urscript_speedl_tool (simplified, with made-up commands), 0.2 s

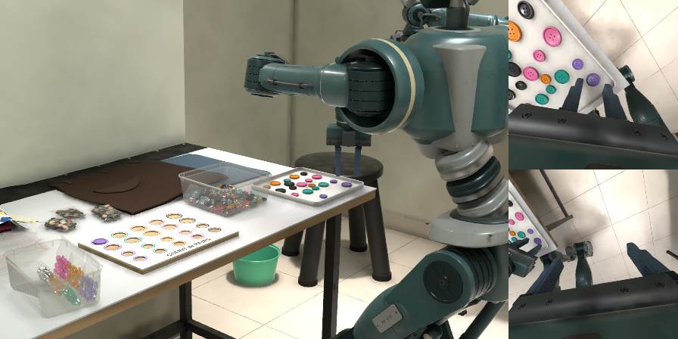R 420 381 1998, 0 100 0, 78 0 62, 110. L 243 559 1861, 1 100 0, 99 -1 -10, 35. Base. Camera 602, 0 29 96, 100 -1 0

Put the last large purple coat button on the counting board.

right: speedl(in_tool([0.000, 0.000, 0.000, 0.00, 0.00, 0.00]), a=5)
right: rq_move(0)
left: speedl(in_tool([0.003, 0.001, 0.001, 0.00, 0.00, 0.00]), a=5)
left: rq_move(175)
set_base([0.000, 0.000, 0.00])
